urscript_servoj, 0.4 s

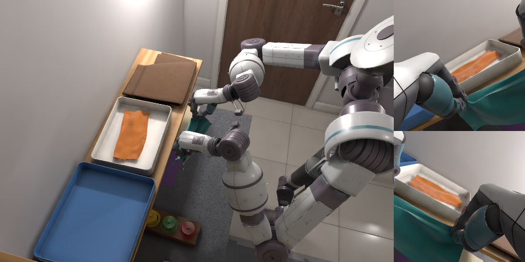R joints 68 25 -65 129 19 -105 75, 580 57 424, 30 7 -95, 95 0 30, 0, tips 21 47 152, 30 58 153, 4 59 153. L joints 29 31 -5 136 27 -96 28, 583 239 427, 30 -9 -95, -95 0 -30, 0, tips 21 -49 153, 31 -58 154, 6 -60 153. Torso joints 569. Base. Camera 420 898 1522, 10 -57 -82, -97 -23 4
servoj([1.1888, 0.4398, -1.1258, 2.2501, 0.3266, -1.8274, 1.3019]) # right
rq_move(255) # right
set_thumb([0.021, 0.047, 0.152]) # right
set_index([0.030, 0.058, 0.153]) # right
set_middle([0.004, 0.059, 0.153]) # right
servoj([0.5131, 0.5363, -0.0845, 2.3813, 0.4635, -1.6783, 0.4961]) # left
rq_move(255) # left
set_thumb([0.021, -0.049, 0.153]) # left
set_index([0.031, -0.058, 0.154]) # left
set_middle([0.006, -0.060, 0.153]) # left
set_torso([0.569])
set_base([0.000, 0.000, 0.0000])

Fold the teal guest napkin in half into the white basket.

servoj([1.2520, 0.3936, -1.0991, 2.1903, 0.3478, -1.8311, 1.2736]) # right
set_thumb([0.025, 0.074, 0.141]) # right
set_index([0.028, 0.041, 0.145]) # right
set_middle([0.007, 0.051, 0.149]) # right
servoj([0.5983, 0.5487, -0.0657, 2.3363, 0.5019, -1.6867, 0.4730]) # left
set_thumb([0.025, -0.079, 0.140]) # left
set_index([0.028, -0.040, 0.145]) # left
set_middle([0.007, -0.054, 0.149]) # left
